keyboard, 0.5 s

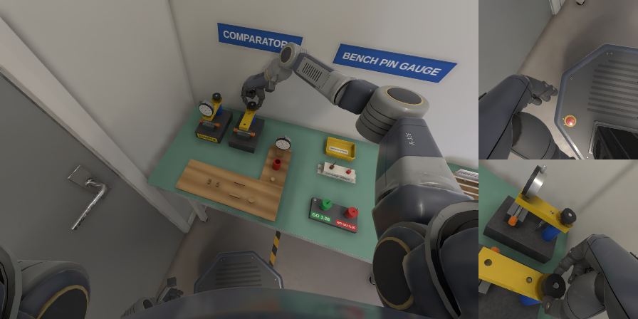R 49 525 580, 0 100 0, -89 0 46, 17, tips 15 24 124, 15 68 126, 6 44 74, -10 40 66, -21 39 59. L -211 916 -80, 58 74 -34, 51 -66 -55, 96, tips 15 12 123, 21 -106 124, 4 -106 125, -13 -107 122, -28 -104 102. Base. Head -4 58. Camera 1512, 0 85 53, 100 0 0

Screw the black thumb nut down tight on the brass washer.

R> x17 thumb 3 30 -13 index 6 -31 -15 middle 0 0 -3 ring 0 0 -2 little 0 0 -2
